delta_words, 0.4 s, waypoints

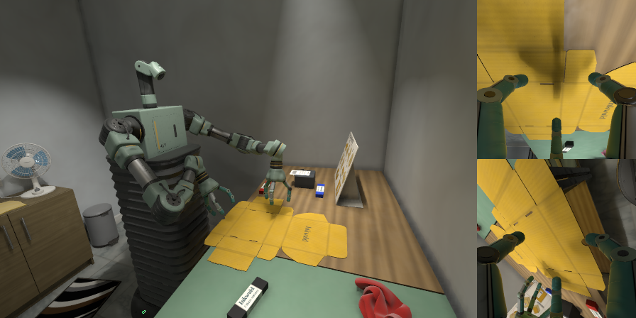R -108 485 894, 49 84 -22, -3 27 96, 105, tips 0 -63 147, 51 29 147, -51 30 147. L 140 492 964, -9 98 -20, 99 11 9, 105, tips 0 64 147, 50 -29 146, -51 -30 147. Base. Camera 561, -2 28 96, 100 7 0

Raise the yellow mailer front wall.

R right 3 down 6 away 12 tipaway 0 close 31t500513500i484490495m516490495 L left 8 down 8 near 13 close 27t500487500i489506500m513508499
